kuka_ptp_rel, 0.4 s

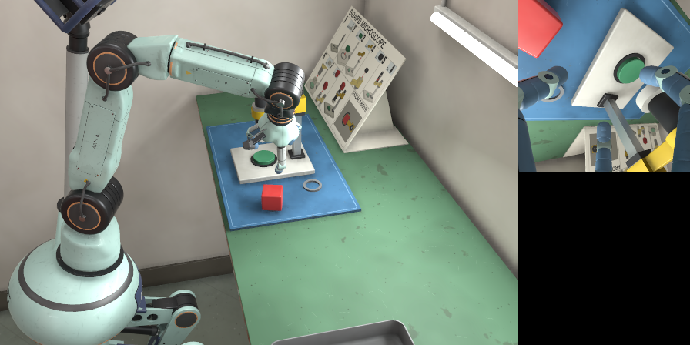R joints 20 0 92 29 85 -112, 426 -22 117, 1 43 -90, 4 90 43, 83, tips 0 -50 146, 43 25 147, -43 25 146. Torso joints 57. Base. Camera 160 -1113 852, 16 80 -58, 97 -22 -3

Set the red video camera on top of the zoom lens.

PTP_REL {A1 -2.45, A2 -3.77, A3 4.34, A4 -19.87, A5 -8.30, A6 19.87}
GRIP(83.1)
